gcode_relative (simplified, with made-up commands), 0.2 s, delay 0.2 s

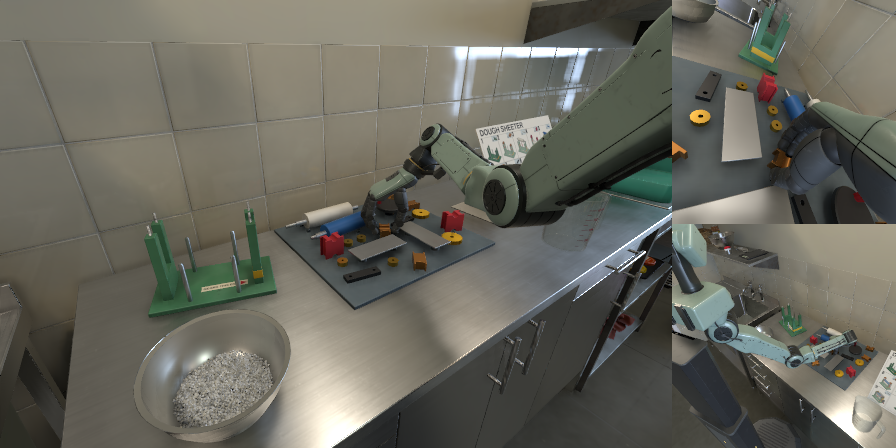R 594 -335 36, -4 6 -100, 82 57 0, 34, tips 20 30 149, 27 83 150, 5 83 150, -16 83 145. Base. Camera 209 378 448, 55 -71 -45, -79 -61 -2

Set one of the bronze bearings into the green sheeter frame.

G91 G1 X0.0 Y0.0 Z0.0 A0.0 B0.0 C0.0 S21.7
M100 (thumb) 0.1 1.8 0.0
M100 (index) 0.0 -2.1 0.0
M100 (middle) 0.0 -1.4 0.0
M100 (ring) 0.0 -2.0 0.0
